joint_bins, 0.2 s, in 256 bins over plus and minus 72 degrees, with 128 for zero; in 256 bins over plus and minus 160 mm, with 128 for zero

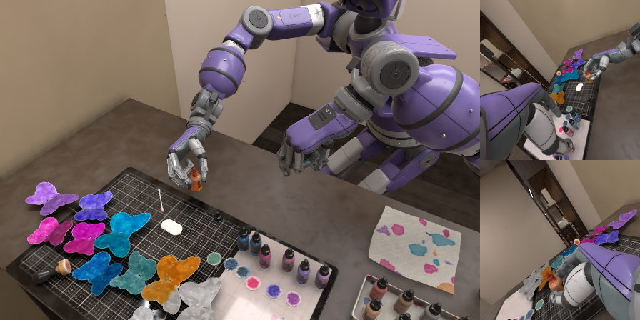R joints 128 -6 -126 57 -104 -12 -64, 626 269 97, -18 92 -36, 98 20 1, 18, tips 15 30 124, 24 63 125, 6 64 125, -10 42 56. L joints -49 91 115 111 89 -89 23, 436 406 218, 0 0 -100, -100 0 0, 27, tips 15 -18 124, 16 -76 125, 6 -43 75, -10 -40 66. Torso joints 374. Camera 654 823 659, -17 -71 -68, -97 24 0

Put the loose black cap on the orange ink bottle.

133 135 124 139 114 118 139 9 128 128 128 128 128 128 128 128 128 128 128 128 123 134 123 127 122 135 133 69 128 126 128 128 129 128 128 128 128 128 128 128 129
